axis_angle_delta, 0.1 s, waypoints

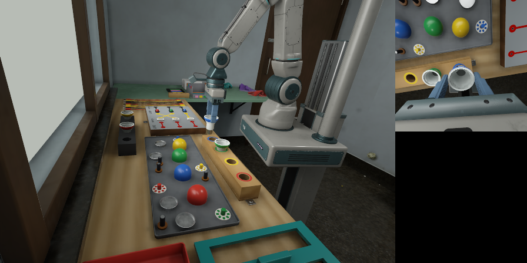R 361 51 146, 0 -1 -100, 9 -100 1, 57. Camera 525 828 408, -13 -91 -39, -99 11 8

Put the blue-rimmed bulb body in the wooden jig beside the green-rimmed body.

position: -1.5 0.5 -1.0; rotation: 0.10 0.69 -0.71 0.7; gripper: 5.2
